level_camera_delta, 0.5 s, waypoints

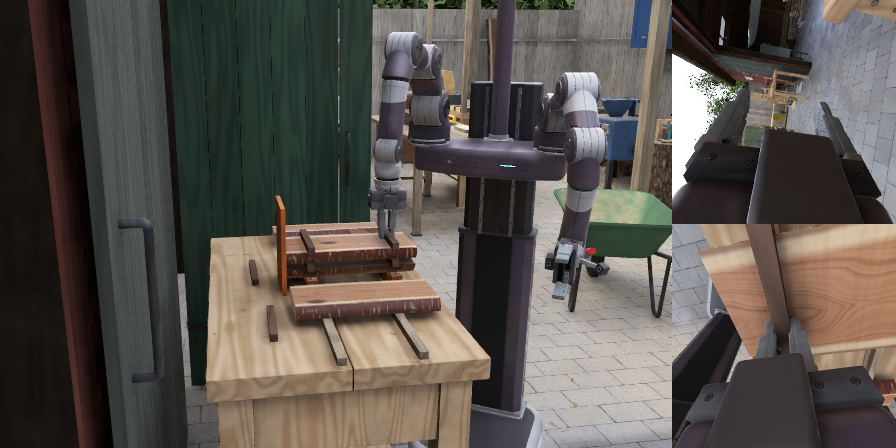R 136 503 1743, 0 100 2, -99 0 -16, 17. L 524 535 1479, -41 6 -91, 2 100 5, 80. Base. Camera 630, 0 26 96, 100 0 0

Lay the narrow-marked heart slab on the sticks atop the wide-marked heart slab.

R500501500501500500519 L500500500 B500500500
